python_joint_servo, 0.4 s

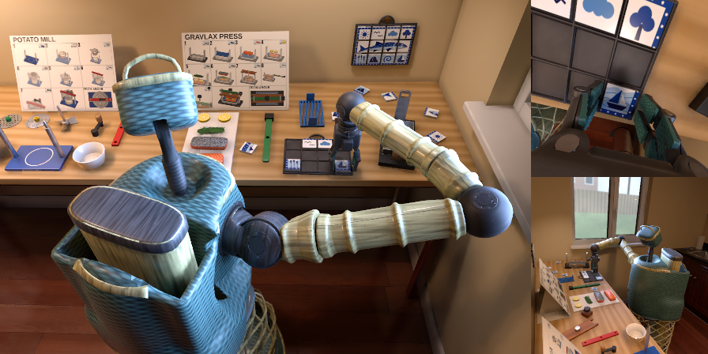R joints 143 70 51 132 -70 -88 38, 511 -324 32, 0 0 -100, 31 -95 0, 62. Torso joints 428. Base. Camera -516 -501 997, 64 29 -71, 38 -92 -4
arm.servo_j([2.493, 1.219, 0.894, 2.299, -1.220, -1.544, 0.658])
arm.gripper.move(0.062)
torso.move(0.428)
base.move(0.000, 0.000, 0.000)

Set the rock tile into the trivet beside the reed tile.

arm.servo_j([2.509, 1.159, 0.919, 2.213, -1.162, -1.561, 0.813])
